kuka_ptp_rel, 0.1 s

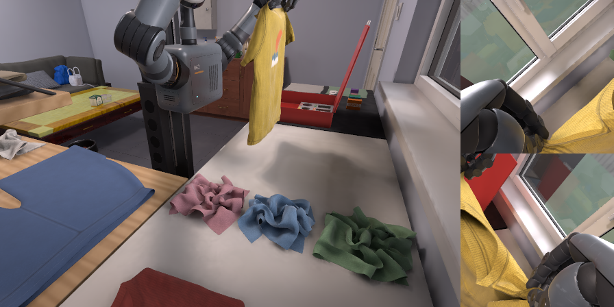R joints 93 76 -25 108 111 -104 31, 438 -167 1240, -1 0 -100, 81 58 -1, 0, tips 18 46 120, 25 60 125, 6 60 125, -13 53 121. L joints 136 69 -76 91 -74 102 -125, 410 64 1240, -1 0 -100, -100 -1 1, 0, tips 15 -49 119, 24 -56 124, 6 -58 125, -13 -51 121. Torso joints 493. Base. Camera 726 -876 1199, -43 77 -47, 87 49 0

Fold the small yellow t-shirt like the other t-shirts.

; hold
